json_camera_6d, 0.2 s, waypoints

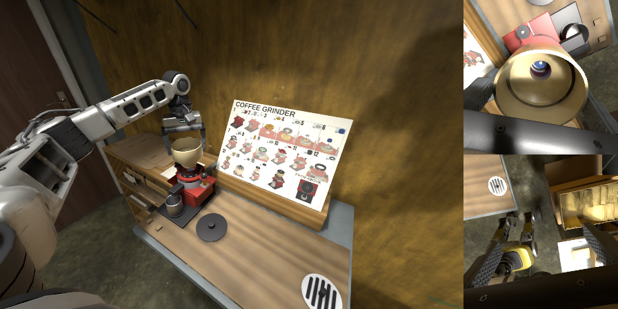R 372 8 0, 0 84 54, 86 27 -43, 110. L -153 -21 588, 0 84 54, -95 16 -26, 104. Base. Camera 548, 0 -84 -54
{"right": {"position": [0.372, 0.008, 0.000], "rotation": [0.506, -0.467, 0.725, 0.863, 0.274, -0.425], "gripper": 0.110}, "left": {"position": [-0.153, -0.021, 0.588], "rotation": [0.304, 0.515, -0.802, -0.953, 0.162, -0.257], "gripper": 0.104}, "base": [0.000, 0.000, 0.000]}

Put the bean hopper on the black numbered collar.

{"right": {"position": [0.372, 0.008, 0.000], "rotation": [0.506, -0.467, 0.725, 0.863, 0.274, -0.425], "gripper": 0.110}, "left": {"position": [-0.153, -0.020, 0.588], "rotation": [0.303, 0.517, -0.801, -0.953, 0.162, -0.257], "gripper": 0.094}, "base": [0.000, 0.000, 0.000]}
